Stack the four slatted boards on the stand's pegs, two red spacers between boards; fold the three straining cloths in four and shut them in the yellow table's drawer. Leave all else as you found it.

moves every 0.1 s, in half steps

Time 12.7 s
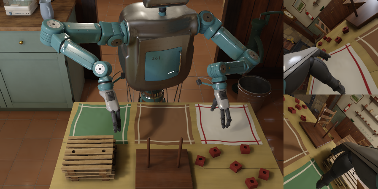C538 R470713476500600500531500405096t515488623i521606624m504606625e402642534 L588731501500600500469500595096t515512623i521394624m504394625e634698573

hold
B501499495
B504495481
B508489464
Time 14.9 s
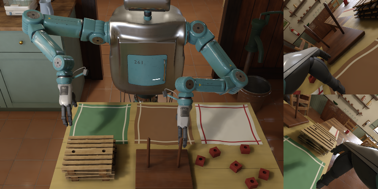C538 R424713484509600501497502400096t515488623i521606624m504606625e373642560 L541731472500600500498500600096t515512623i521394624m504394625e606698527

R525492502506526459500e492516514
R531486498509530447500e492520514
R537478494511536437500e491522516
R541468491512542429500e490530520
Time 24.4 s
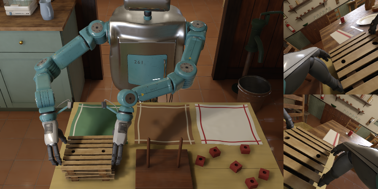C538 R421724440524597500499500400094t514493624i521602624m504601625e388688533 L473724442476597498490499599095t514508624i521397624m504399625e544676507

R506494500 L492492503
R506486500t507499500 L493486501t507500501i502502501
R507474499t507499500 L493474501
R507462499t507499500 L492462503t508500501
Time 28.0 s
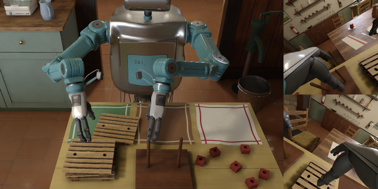C538 R453686436524597500497501400094t515493624i521602626m504601625e406675513 L506685438475597498492500600094t515508624i521399626m504399625e573662504

R495500539500504500500 L500500532500504500500
R494502567500506500500 L499502556500506500500
R487504590500508500500 L495504576500508500500e536508506
R484508597500508500500 L492508581501508498500
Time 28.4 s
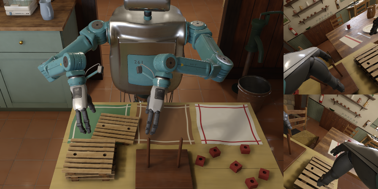C538 R452686447524597499494500400094t515492624i521602626m504601625e398678519 L506686446475597499495500600094t515508624i521399626m504399625e579664505

R484510595502508501500 L494510578503508499500
R484514586503508499500 L494516571503508499500
R481520579503506499500e452500554 L493520564502508501500
R479536571503506499500 L489536558502508501500
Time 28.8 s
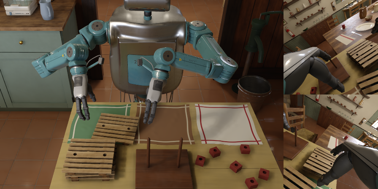C538 R448689469524597496487500401094t515492624i521602626m504601625e387680531 L504689465475597500502500600094t515508624i521399626m504399625e584668506

R478558564502506501500 L489558552501506498500
R478576558502504501500 L488578545501504498500e508540508
R478588554503504499500 L487588542502504501500e507546509
R482592549501504498500 L488590538502506501500e506550511
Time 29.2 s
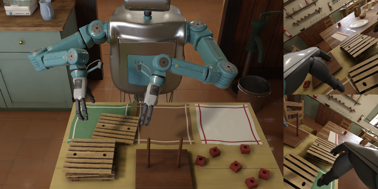C538 R443705482524597496483500401094t515492624i521602626m504601625e377681547 L502705475476597501505500600094t515508624i521399626m504399625e586676508

R486590544500504500500 L490588535e505550515
R490586541 L491586531500504500500e502548516
R491584537500502500500 L491586531e502548516
R495574528 L495574524500502500500
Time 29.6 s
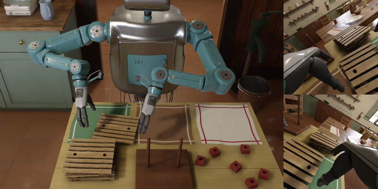C538 R441721490524597495481500402094t515492624i521602626m504601625e373680559 L500721481476597502508500600094t515508624i521399626m504399625e586687511

R497552518502502501500 L496552516
R498530510 L499530508
hold
L500502500
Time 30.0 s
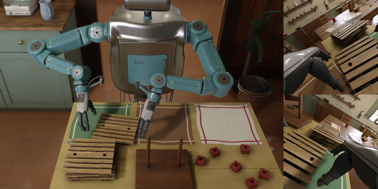C538 R440731493524597496480501402094t515492624i521602626m504601625e373681561 L499731485476597502509500600094t515508624i521399626m504399625e587692513

hold
hold
R502504501 L499502502
R501510503 L498508504
R502516505 L496516505
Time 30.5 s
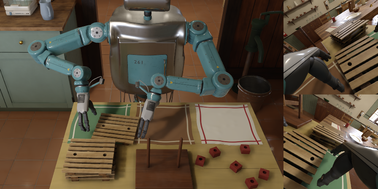C538 R440732494524597496480501402094t515492624i521602626m504601625e373682561 L499732485476597502509500600094t515508624i521399626m504399625e586692513

R504522506 L491522505500502500500
R507524503 L489524506
R508522501 L488522504
R510516502 L488516502
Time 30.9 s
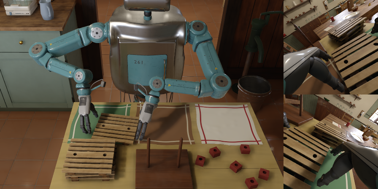C538 R441736494524597496480501402094t515492624i521602626m504601625e374685561 L497736486476597503510500600094t515508624i521399626m504399625e584695514

R509510499 L490510502
R505506498 L493506501
R503502499
hold
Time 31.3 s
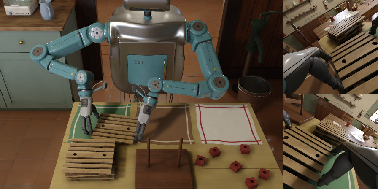C538 R443739494524597496480501402094t515492624i521602626m504601625e375687560 L495738486476597503510500600094t515508624i521399626m504399625e583696514

hold
R503500499 Li501500499
R505500498 L496500500i501500499
R507500499 L493500501t501500500i501500499
R509500499 L490500502i501497498
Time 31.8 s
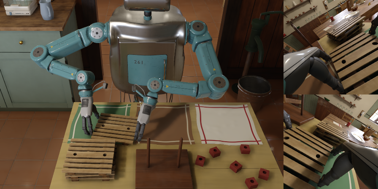C538 R444739494523597496480501402094t513492624i520601626m504601625e375688560 L495738486476597502509500600093t514508624i520401626m504399625e582696514

R509500499t503500501 L490500502i502496498
R509500499 L490500502t503499500i502495497
Rt505500501i502500500 L490500504i503494496
R509500499t506500501i503500500 L490500504t505499500i504494496
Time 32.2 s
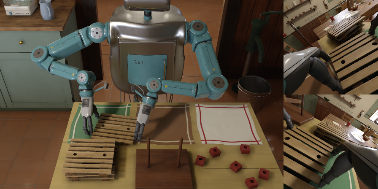C538 R444738494523597496479501402094t511492624i519601625m504601625e375689559 L494739486477597502509500600094t512507624i519399624m504399625e582696513

R511500500t507500501
Rt508501501i504500500 L488498502t507500501i504499500
Rt509500501 L488498504t508501501i504501501
R511500500t510500501i505499500 Lt509501501i504502502
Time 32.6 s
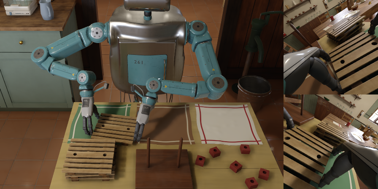C538 R444738494523597496479501402094t511492624i519602625m504601625e376689559 L494739486477597503509499600094t511507624i520397623m504399625e581696513

Rt511500501 Lt510501500i505502502
Ri506499500 Lt511501500
Rt512501501 Lt512501500i506500501
Rt513500501i506499501
R511498500i506499501 L487496505t512501500
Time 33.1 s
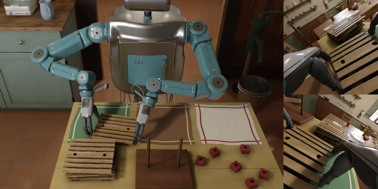C538 R444738494522597496479501402094t512492624i520602625m504601625e376689559 L495739486477597502509500600094t512507624i520397625m504399625e581696513

R513494501t513501500i507498501 L487492505t513501500i505501501
R513488501t514501500 L488488504i506501501
R513482501 L488482504t514502500
R513478499 L486478503i506502501
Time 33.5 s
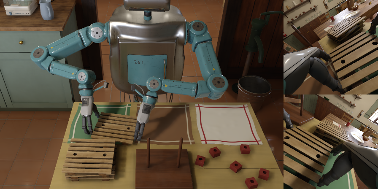C538 R444737494522597496479501402094t514492624i521602625m504601625e375688559 L495737486477597502509500600094t513507624i521398625m504399625e582695513

R512476496 L486476503t514502500
R512476496t513501501 L488474504t515501500
R515478495 L488474502i505501500
R516478493 L492476499501500503500
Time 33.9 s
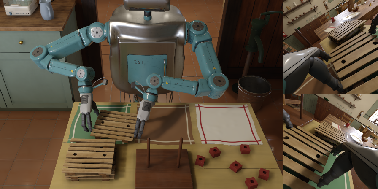C538 R444732493522597496479501402095t514492624i522601625m504601625e375687558 L495732485477597502509500600094t514508624i522399626m504399625e582693512

R518478492 L493478497
R520480489497496497500i504499501 L494478498501500503500t514500500
R521480487 L495476496
R521480487499496497500 L497478497500498504500t515500500i504501500
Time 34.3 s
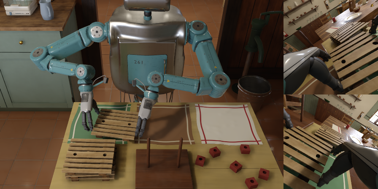C538 R445728490523597496481500402094t515492624i522601626m504601625e376688555 L497728483477597502508500600094t514508624i522399625m504399625e583691511

R521480487 L497480497
R521480487499496497500t504503501i500499500m500499500 L498480495i503501500
R522480489t502507502i499497501m500497500 L499478497499498502500
R522480489t501511502i500495501m500496500 L499478497i503500501
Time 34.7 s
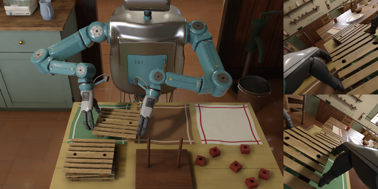C538 R447724488523597496483501402092t511493624i519600626m504600625e378689551 L499724482477597501506500600095t517509624i522399625m504399625e584690511

R519482491499498497500t504509502 L500480496501498503500
R520482489499496497500i502496501 L502482494501498503500t511499500
R522482489t507501501m500501500 L502482494
R524484488499496497500t507499501i503498501 L502482496499498502500t509499500i502500500
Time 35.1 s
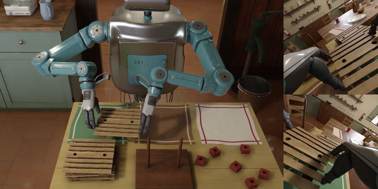C538 R449721486523597497484501401084t507500625i518600626m504598625e380690547 L501721480476597501505500600094t519508624i522399626m504399625e586688511

R524484490t508497500m500502500 L502482494t508499500
R524484490499496497500t508497500i503499500m500502500 L504482495501498503500t507499500
R525484491t508497500 L504482495
R525484491501496498500t508497500i503500500 L505480498500498500500t507498500i502499499
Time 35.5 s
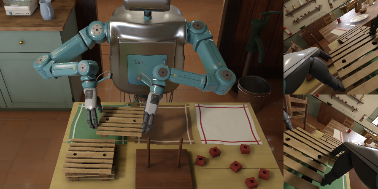C538 R452717483523597497485500401087t507497624i518599626m504600625e383692543 L503718479476597501503500600094t517509624i521400626m504399625e587686511

R525484491501494498500m500501500 L505482498499498502500
R525486493t508498500i504503499 L504484495i503498499
R522488494 L503488497t508497501i503497498
R519492497 L500490500499498502500i504496497
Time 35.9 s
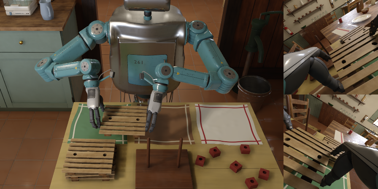C538 R456714481523597498487501401089t507495624i517597626m504601625e386692539 L507714477476597501501500600094t516509624i520401626m504399625e590685511

R516494498498496499500t508498501 Lt507496501
R513496499 Li504496497
L491496501
Rt507500500i504502499 Li504498500
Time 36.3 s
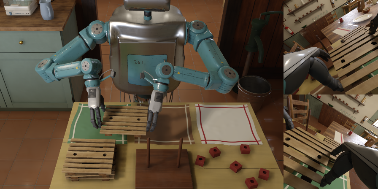C538 R457713480523597497487500401089t508495624i517597626m504601625e387692537 L507714477476597501500499600094t514507624i521397623m504399625e590684511

Rt507503501i503500500m500499500
Rt507505501i503499500m500498500 Lt509498500i504500501
R513498501t507503501 L491496501i504501501
R515494500t507500501i504501500m500499500 L493492501t510498501
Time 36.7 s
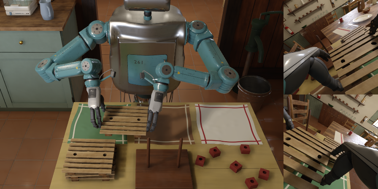C538 R457713480523597497487500401086t508497624i517597626m504599625e387693537 L507714477476597501500499600093t514506624i521396624m504399625e590684511

R518490499t507499501i504502500m500501500 L496488498i504502502
R520486498t507498501 L497484497
R522484494502496496500i504502499 L498480495i504503501
R523482492t507497500 L502478496499500502500t511499500
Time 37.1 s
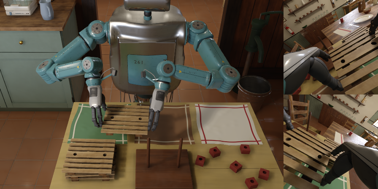C538 R458711479523597497487500401088t507497625i517599626m504600625e389692534 L509712476477597500500500600093t514505625i521397625m504399625e591683511

R524482495t508500501i504499500 L502478496i505503501
R524480495t508503501i504499500m500499500 L502478494i505500500
R525482493 L500478494t511497501
R524482490499496497500 L500480494501500503500
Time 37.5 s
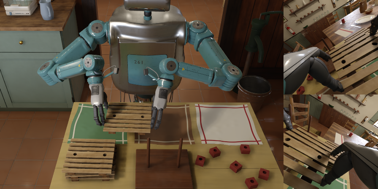C538 R461707477523597498488501401087t507497624i517596627m504600625e392692530 L512707474477597500499500600093t515508624i521400626m504399625e592681511

R524482490499494497500t508502501i504501500 L502480494t511497501i505499499
R525482491t508500501i504502499 L502478494499500502500i505499499
R527482492t508499501m500501500 L504480495t511497501i505498498
R525482491t508498501i504503499 L502482494i505498498
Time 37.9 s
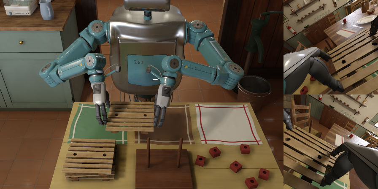C538 R464704475524597498489501401087t507496624i517597627m504600625e396690526 L514703473477597500498499600093t515508624i521400626m504399625e594679511

R525480491500496500500 L503480493i505496497
R525482491 L503480493499500502500
R527484492499496497500t508503501i504501500m500499500 L503480493t511497500
R525484491t508505501i504499500m500498500 L503480493
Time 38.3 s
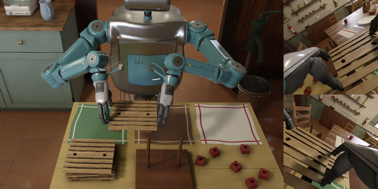C538 R467700473523597498489500401088t507496624i517597626m504601625e399689522 L517700471477597500497499600093t515506624i522397623m504399625e596677512

R525482491501496498500 L504480491i504500501
R526482489501494498500t508502501i504499500 L506480492499500502500
R528482490t508499501i504501500m501500500 L506480492i504502502
R527482492t508498501m500501500 L504480491
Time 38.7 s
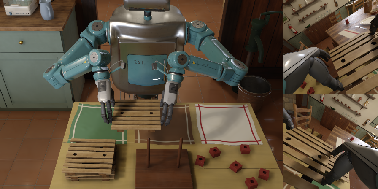C538 R470696470523597498491500400085t507498624i517597626m504599625e403687518 L521696469477597500497499600093t516506624i522397624m504399625e598675512

R527482492t508498501i504502500 L506482492498500504500
R526484489t508498500m500501500 L506484492498498504500i504502501
R526484489t508497500i505502499 L506484492i504502501
R526486489499496497500t508499500i505500500 L505484489i503503501
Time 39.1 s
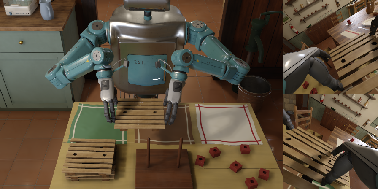C538 R474692467523597499491501400087t507497624i517599626m504600625e407685515 L524692466476597499495499600093t516506624i522397625m504399625e599673513

R527486487499494497500t508498501i504501500 L506484490i503503501
R527486487 L506484490499500502500i503503501
R527488487t508498500 L505486489
R527490487t507499500 L505490489499500502500
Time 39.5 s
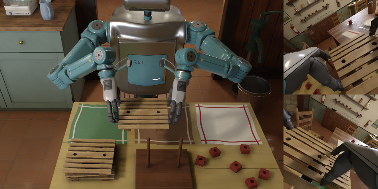C538 R477690464524597499493501400088t507497625i517598626m504600625e411683512 L528690463476597499495499600093t516506624i522398625m504399625e601672513

R527492487t507501501i504499500m500499500 L505492489
R527494487t508500501i504500500 L505494487i503503501
R527496487t508499501i504501500 L505494487499500502500
R527494487500496500500t508498500m500501500 L505494487
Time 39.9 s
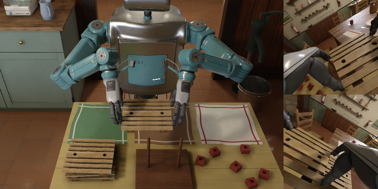C538 R480688461524597499493501400087t507496624i517597626m504600625e414682510 L531689461477597499494499600093t516506624i521398625m504399625e602671514

R528494485i504503499 L506494485499500502500
R528498484499496497500 L506496485
R526498485t508497500 L506496485
R526496485 L504496484499500502500
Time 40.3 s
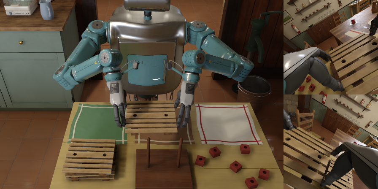C538 R484688457523597499494501400088t508496624i517597626m504601625e418681508 L535688457476597499494499600093t516507624i521399626m504399625e603671515

R528496484 L505496483t510498501i502503501
R528498484i504504499 L507496483499500502500
R527498483499496497500 L507496483t510497501
R527498483 L505496483i503502500
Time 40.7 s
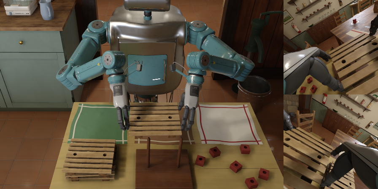C538 R487688453523597499494501400088t507495624i517597627m504601625e422679507 L538688454477597499493499600093t515507624i521399626m504399625e604671515

R525498482 L503498482499500502500
R527498483 L503498482t509497501
R527498483 L501496481
R525498482 L501496481i503501501
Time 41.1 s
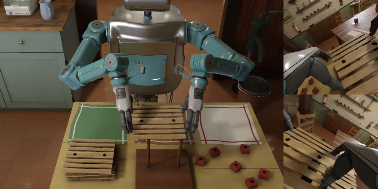C538 R491687448524597499495501400088t507495624i517597626m504601625e426678505 L541687449477597499493499600093t515507624i521399625m504399625e604670515

R525498482 L499498480
R524498484 L499498480
R524500484 L499498482
R523502481 L497500481
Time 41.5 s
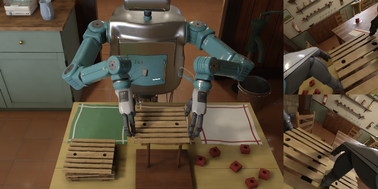C538 R493687444524597499494501400088t507495624i517597626m504601625e429677504 L544687445476597499492499600093t515507624i521399626m504399625e603670514

R523502481 L498500480i503502500
R523502481 L496500479
R523502481 L496500479
R523502481 L496502479t511497500
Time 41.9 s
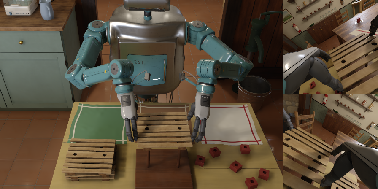C538 R495688439524597499495501400088t507495624i517597626m504601625e433675503 L546688440477597499492499600093t515507624i521399625m504399625e602670514

R521502485 L494502482
R521502487 L491500485i504502501
R518500492 L489500489
R517500496 L488498493
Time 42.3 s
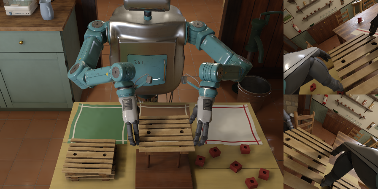C538 R497689436523597499494501400088t507496624i517597626m504601625e436674503 L547689436477597499492499600093t515507624i521398625m504399625e601670513

hold
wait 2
L485498500
R514500503501496498500 L485500500
R513502501 L484502502
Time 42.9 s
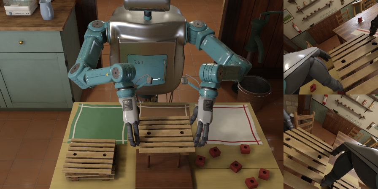C538 R497689435523597500495501400088t507496624i517597626m504601625e436674503 L547689436477597499492499600093t515507624i521399625m504399625e601670513

R514504502 L484504502499500502500t510497501
R514508503 L484506502
R514510503 L484508502
R514510503 L484510502t509497501
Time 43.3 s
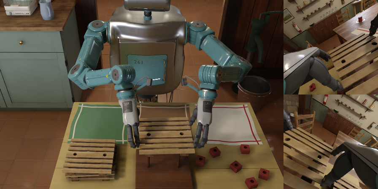C538 R497691435523597500495501400088t507496624i517597626m504601625e436675503 L547691436477597499492499600093t515507624i521399625m504399625e601671513

R513510505 L484510502
R513510505 L485510500i504502501
R514510503 L487510501
R516512504 L486510503
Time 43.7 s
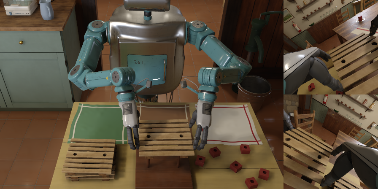C538 R497693435523597500495501400088t507496624i517597626m504601625e436677503 L547693436477597499492499600093t514506624i521398625m504399625e601672513

R516512504 L486510503
R514510503499496497500 L484510502
R514510503 L484510502
R513510505 L484510502i504503500
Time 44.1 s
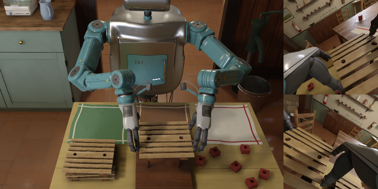C538 R497696435524597499495500400088t507496624i517597626m504601625e435679504 L547696436477597499491499600093t514506624i521398626m504399625e601674514

R514510503 L484510502t509498500
R514510503 L486510503i504503500
R516510504 L486508503
R516508504 L485508500
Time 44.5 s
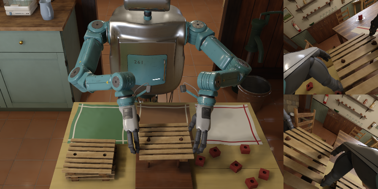C538 R497698435523597499495500400088t507496624i517597626m504601625e435680504 L547698436477597499491499600093t514506624i521398625m504399625e601675514

R513506505 L485506500
L484504502i504504502
R514500503
Lt509498501
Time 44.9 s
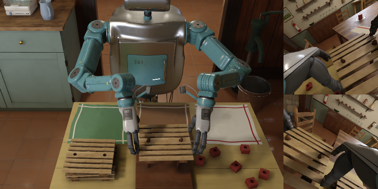C538 R497700435523597499495500400088t507496624i517597626m504601625e435681504 L547699436477597499491499600093t514506624i521398625m504399625e601676514

R516498504 Lt508498501
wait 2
R516500504 L486500503
R516502504 L486502503
R516504504 L484504502
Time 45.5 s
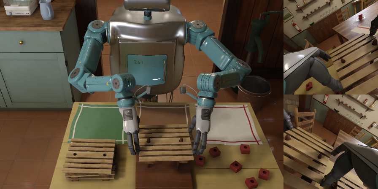C538 R497700435523597499495500400088t507496624i517597626m504601625e435681504 L547700436477597499491499600093t514506624i521399626m504399625e601676514

R516506504 L484508502
R516508504 L484510502
R516510504 L486510503i505503501
R516510504 L484508502
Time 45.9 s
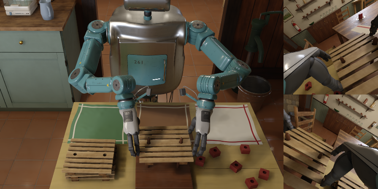C538 R497702435523597499495500400089t507495624i517597626m504601625e435682504 L547702436477597499491499600093t514507624i521399626m504399625e602677515

R515510506 L484510502
R513510505 L484510502
R516510504 L486510503
R516510504 L486510503i504503500
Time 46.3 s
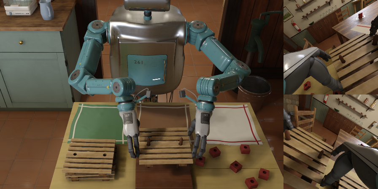C538 R497705435523597499495500400089t507495624i517597626m504601625e434684505 L547704436477597499491499600093t514506624i521399626m504399625e602678515

R516510504 L486510503t508497500
R516510504 L484510502
R516510504 L484510502
R514510503 L484510502
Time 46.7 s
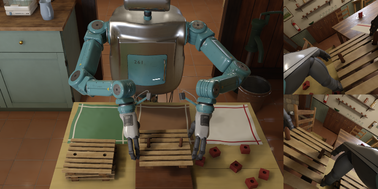C538 R497707435523597499495500400089t507495624i516597626m504601625e434685505 L547707436477597499491499600092t514505624i521398625m504399625e602679515

R516510504 L484510502i504504502
R516510504 L484510502t507499501
R516510504 L486508503
R516510504 L484508502i504505501
